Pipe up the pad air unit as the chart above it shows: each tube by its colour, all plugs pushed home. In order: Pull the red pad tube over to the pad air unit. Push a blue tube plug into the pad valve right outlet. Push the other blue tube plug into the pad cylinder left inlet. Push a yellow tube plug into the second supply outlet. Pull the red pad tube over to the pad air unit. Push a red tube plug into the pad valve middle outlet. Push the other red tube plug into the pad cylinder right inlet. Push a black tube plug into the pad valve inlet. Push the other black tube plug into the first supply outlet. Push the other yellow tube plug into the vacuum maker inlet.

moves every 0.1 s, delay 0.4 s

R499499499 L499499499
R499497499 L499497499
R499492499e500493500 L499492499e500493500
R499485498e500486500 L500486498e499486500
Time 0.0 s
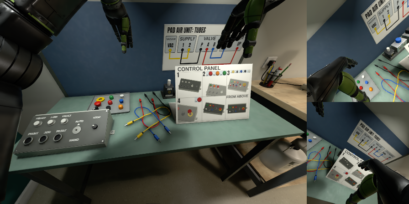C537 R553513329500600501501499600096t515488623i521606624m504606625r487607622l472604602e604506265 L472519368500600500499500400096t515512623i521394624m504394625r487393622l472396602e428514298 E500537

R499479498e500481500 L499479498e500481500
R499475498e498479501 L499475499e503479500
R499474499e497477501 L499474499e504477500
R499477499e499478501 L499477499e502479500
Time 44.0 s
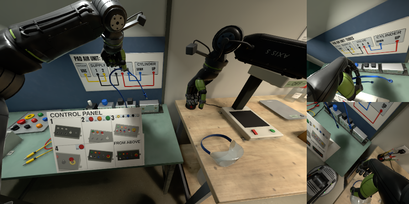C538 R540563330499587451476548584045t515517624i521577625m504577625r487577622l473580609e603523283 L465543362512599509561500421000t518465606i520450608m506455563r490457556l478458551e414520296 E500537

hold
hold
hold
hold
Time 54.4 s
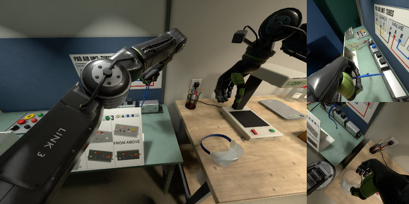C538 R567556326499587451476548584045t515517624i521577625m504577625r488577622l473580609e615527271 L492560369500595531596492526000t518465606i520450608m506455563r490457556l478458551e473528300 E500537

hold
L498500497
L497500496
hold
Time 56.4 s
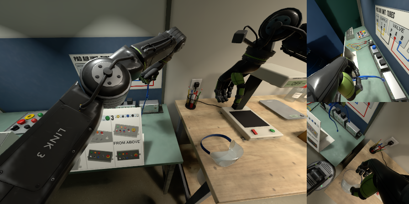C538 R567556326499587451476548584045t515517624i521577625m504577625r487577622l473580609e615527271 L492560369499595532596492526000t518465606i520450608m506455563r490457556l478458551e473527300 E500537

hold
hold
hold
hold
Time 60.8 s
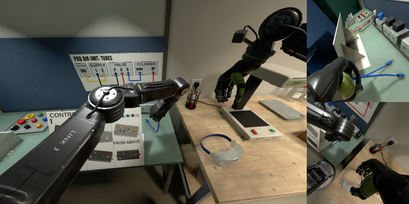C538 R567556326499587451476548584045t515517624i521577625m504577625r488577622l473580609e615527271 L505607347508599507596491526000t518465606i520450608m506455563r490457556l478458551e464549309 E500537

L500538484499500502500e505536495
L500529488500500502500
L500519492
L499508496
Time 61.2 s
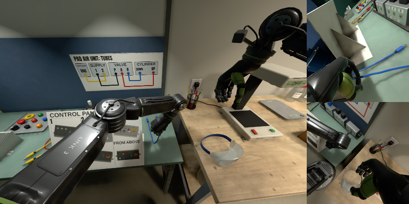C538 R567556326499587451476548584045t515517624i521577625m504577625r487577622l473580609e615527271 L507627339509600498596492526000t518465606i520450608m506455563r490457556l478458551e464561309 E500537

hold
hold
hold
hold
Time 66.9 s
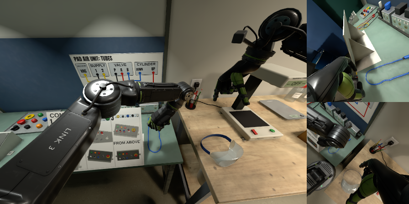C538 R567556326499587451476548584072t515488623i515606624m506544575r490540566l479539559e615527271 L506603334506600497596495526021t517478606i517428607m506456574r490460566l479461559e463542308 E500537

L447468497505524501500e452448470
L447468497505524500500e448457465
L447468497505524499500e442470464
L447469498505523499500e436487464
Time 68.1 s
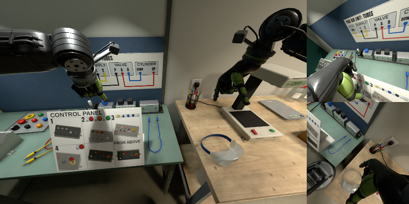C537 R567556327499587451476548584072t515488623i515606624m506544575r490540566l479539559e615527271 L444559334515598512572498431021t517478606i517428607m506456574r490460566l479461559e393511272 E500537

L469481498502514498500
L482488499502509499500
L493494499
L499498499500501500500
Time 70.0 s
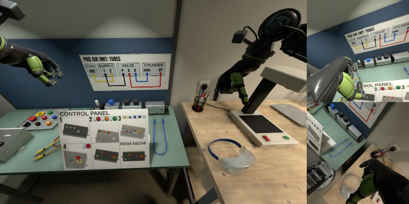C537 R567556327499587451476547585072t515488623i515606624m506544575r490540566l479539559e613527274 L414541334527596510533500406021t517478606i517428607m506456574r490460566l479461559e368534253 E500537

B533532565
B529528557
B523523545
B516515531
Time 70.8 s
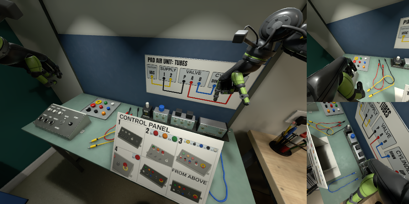C538 R568556326500587450476548584072t515488623i515606624m506544575r490540566l479539559e617527270 L415542333528595509533499406021t517478606i517428607m506456574r490460566l479461559e371534250 E500537

hold
hold
hold
hold
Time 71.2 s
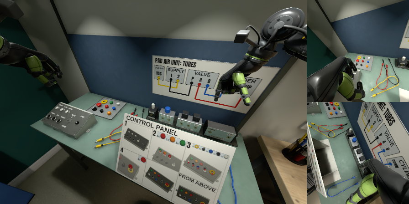C537 R568555326499587451476548585072t515488623i515606624m506544575r490540566l479539559e616527271 L416541333528596510533500406021t517478606i517428607m506456574r490460566l479461559e370534251 E500537

hold
hold
hold
hold
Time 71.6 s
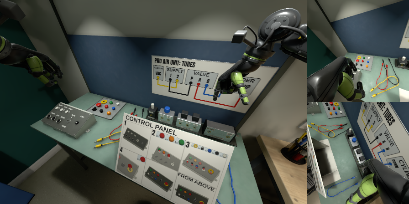C537 R567556327499587450476548584072t515488623i515606624m506544575r490540566l479539559e616527272 L415542334528596509533499406021t517478606i517428607m506456574r490460566l479461559e370534251 E500537

hold
hold
hold
hold
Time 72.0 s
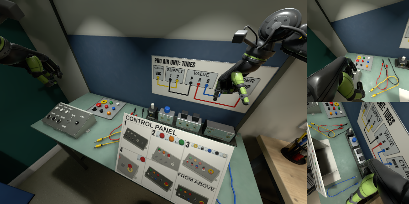C537 R567556327499587451476548585072t515488623i515606624m506544575r490540566l479539559e615527272 L415542334528596510533500406021t517478606i517428607m506456574r490460566l479461559e370534251 E500537

hold
hold
hold
hold
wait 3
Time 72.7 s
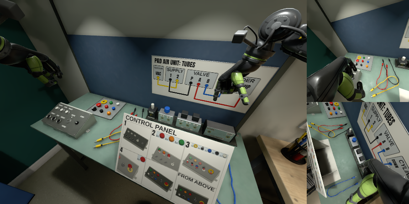C537 R567556327499587451476548584072t515488623i515606624m506544575r490540566l479539559e615527272 L415542334528596509533500406021t517478606i517428607m506456574r490460566l479461559e370534251 E500537

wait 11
R502503498501505500500t500513501i500484500
R504509498502511501500i500483499
R507515497504518502500t500514501i500485495
R509521496506525502500i501486483
R511524495507529502500t500503497i501488485
R511525494507531501500t501506493i502490490
R510525494507532500500t501511485i501491498
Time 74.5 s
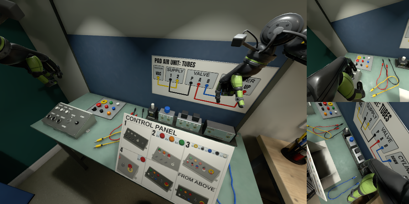C537 R568559327493588453486546588052t515500626i515590623m506544575r490540566l479539559e617528270 L415542334528596509533500406021t517478606i517428607m506456574r490460566l479461559e370534251 E500537

R509526495507532499500t501510484i501495500e510512482
R508527495507532499500t500509489i500495500e507510486
R508525494507531498500t500509495i500497500e505510491
R508525494506531497500i500499499e503507496
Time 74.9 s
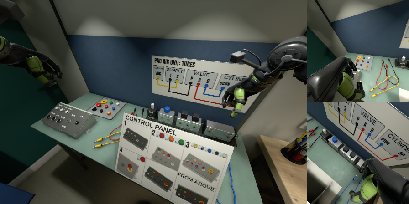C537 R572570326473591470525537590036t516508621i516575608m506544575r490540566l479539559e624536261 L415542334528596510533500406021t517478606i517428607m506456574r490460566l479461559e370534251 E500537

R508526494506532496500t500504499i501493498m500500498r500500499l500500499e500503502
R507525495506532495500t500499500i500499500m500500499r500500499l499500500e497498509
R506526495505532494500t501503500r499500500l500500501
R506526495505531494500t501504499i500498499r499500500l501500500
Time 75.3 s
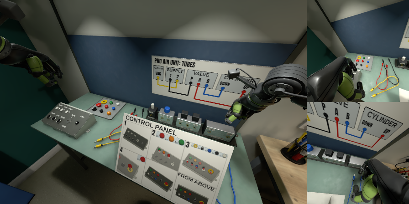C537 R575582325466594495565527571020t516521607i517569608m506544575r490540566l479539559e628541254 L415542334528596509533500406021t517478606i517428607m506456574r490460566l479461559e370534252 E500537

R506526495504531494500t501511497i502490496m500500498r500500497l501500498
R506526496503532494500t500501499i500499499m500500501r501500500l501500500
R506526496502532493500t500499501i499504502l500500501
R506526497502532493500r500500502
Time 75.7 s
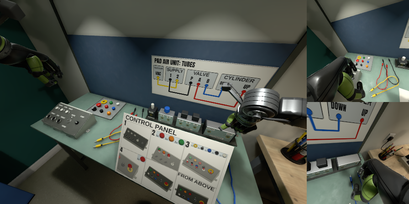C537 R579594324477596517593517534016t517524607i517567608m506544573r490540566l478539560e627541258 L415542334528596510533500406021t517478606i517428607m506456574r490460566l479461559e370534252 E500537

R505528497501530493500e478504534
R504534497500524494500i500501500
R504541498500516496500
R503548498500508499500
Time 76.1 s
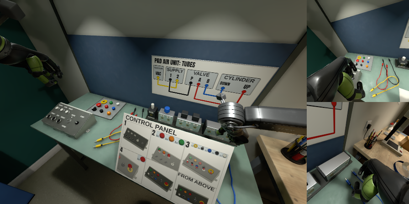C537 R582606323497596528599507487012t517527606i517565607m506543574r490540566l479539559e621541271 L415542334528596510533500406021t517478606i517428607m506456574r490460566l479461559e370534252 E500537

R502549498
R501538498
R500524499501500500500
R500511499
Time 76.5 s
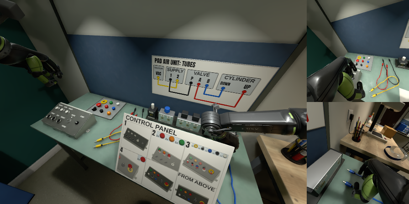C537 R585623322513596526590500457014t517527606i517567608m506544574r490540566l479539560e613545284 L415542334528596509533500406021t517478606i517428607m506456574r490460566l479461559e370534251 E500537

R500502499500500500500
hold
hold
R501499499
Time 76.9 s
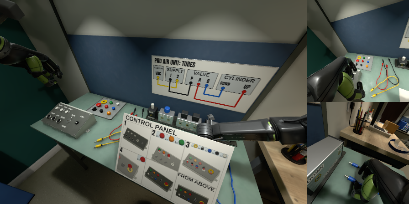C537 R585638322513595527590500456014t517527606i517567608m506544574r490540566l479539560e609554288 L415542334528596510533500406021t517478606i517428607m506456574r490460566l479461559e370534251 E500537

hold
R502500499
hold
R502500499
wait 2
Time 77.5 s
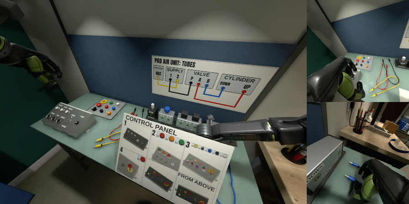C537 R585638322513596526590500456014t517527606i517567608m506544574r490540566l479539560e609555288 L415542334528596510533500406021t517478606i517428607m506456574r490460566l479461559e370534251 E500537

hold
hold
R501501501500502500500
R501504501500503500500
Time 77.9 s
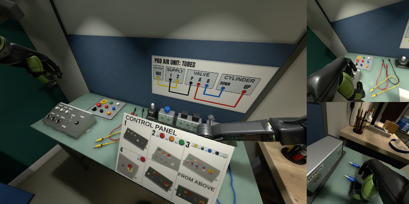C537 R585638322513596526590500456014t517527606i517567608m506544574r490540566l479539560e610555288 L415542334528596509533500406021t517478606i517428607m506456574r490460566l479461559e370534251 E500537

R501505501500504500500
R501504501500504501500
R501504501500503501500
R502504501501503500500
R501504501
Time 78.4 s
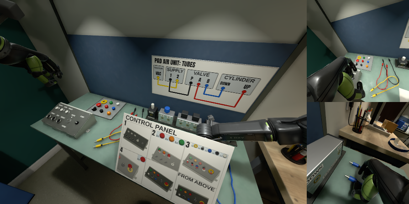C537 R586640323514596526588500453014t517527606i517567608m506544574r490540566l479539560e609556289 L415542334528596510533500406021t517478606i517428607m506456574r490460566l479461559e370534251 E500537

R501504500500501500500
R501505500
R501505499
R501505499
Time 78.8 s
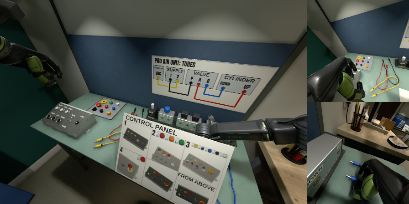C537 R586642323515596526586500449014t517527606i517567608m506544574r490540566l479539560e608557289 L415542334528596509533500406021t517478606i517428607m506456574r490460566l479461559e370534251 E500537

R501505500
R500505500
R500504499
R501499499
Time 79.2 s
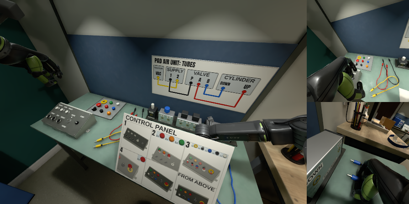C537 R586644324515596525586500448014t517527606i517567608m506544574r490540566l479539560e608558290 L415542334528596509533500406021t517478606i517428607m506456574r490460566l479461559e370534251 E500537

Rt500499501
hold
hold
hold
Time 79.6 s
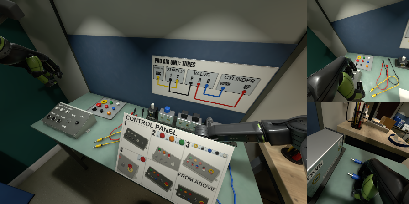C537 R586646324515596525586500448013t518527606i517567607m506544574r490540566l479539560e607559291 L415542334528596510533500406021t517478606i517428607m506456574r490460566l479461559e370534252 E500537

hold
R500499499500499500500t500505500i500495500
R500499498500495500500
R500499497500492500500i501495500
R501499498500494500500i501495500
Rt500501500i501495500
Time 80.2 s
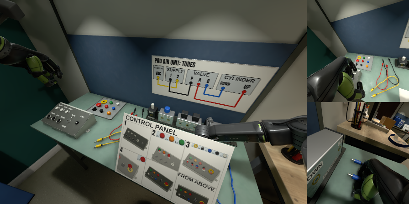C537 R586646324515596525586500448014t517527606i517567608m506544574r490540566l479539560e607559290 L415542334528596509533500406021t517478606i517428607m506456574r490460566l479461559e370534251 E500537

Rt500501500i500495500
R500500499t500503500i500495500
Rt501504498i501495497m500500499r500500499l500500499
Rt501512493i502489492m500500497r500500497l500500497
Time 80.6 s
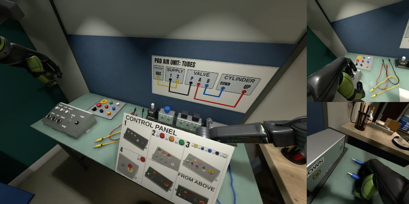C537 R586646324513596526590500456005t517532606i518561608m506543574r490540566l479539560e608559290 L415542334528596510533500406021t517478606i517428607m506456574r490460566l479461559e370534251 E500537

Rt502519488i504482487l501500497
Rt502519489m500500497r500500497
Rt503519490i504481489m500500497r500500497l501501497
R500496499m500500497
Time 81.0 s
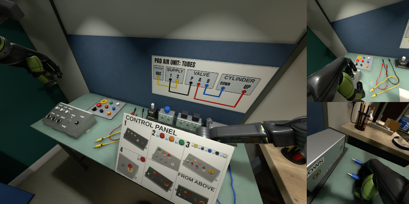C537 R586646323513596526590500456003t518533606i518558608m506543574r490540566l479539559e608559290 L415542334528596510533500406021t517478606i517428607m506456574r490460566l479461559e370534251 E500537

R500489499m500500497r500500497
R498480501t502519489m500500497r500500497l500500498
R492469503
R484461507500499500500i504481487m500500497r500501497l500500498
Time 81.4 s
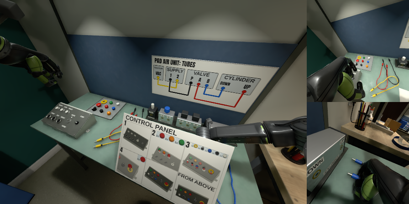C537 R586646323513596526590500456001t518535605i519557607m506544570r490540562l479540556e608559290 L415542334528596509533500406021t517478606i517428607m506456574r490460566l479461559e370534251 E500537

R474464512500498500500t503521487i505480486m500500497l500501498
R466473516500498500500
R459485519500498500500
R458498519500498500500m500501499r499501499l500501499
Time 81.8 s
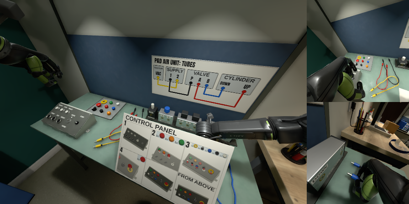C537 R583635325513596526590500456000t518535606i519556608m506544566r490540559l479540553e609555289 L415542334528596509533500406021t517478606i517428607m506456574r490460566l479461559e370534251 E500537

R465511516500498500500
R475519511
R487520505501499500500r500502499e481509510
R496516501e490506505
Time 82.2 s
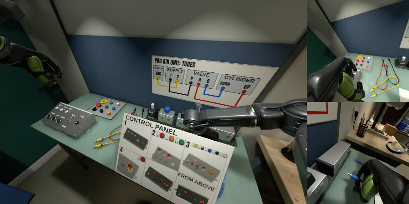C537 R568626332512596527591500459000t518535606i518556608m506544564r490541557l478541551e600550296 L415542334528596510533500406021t517478606i517428607m506456574r490460566l479461559e370534251 E500537

R499507500e496504502
R501501499e501503500
R501500499e502501499
hold
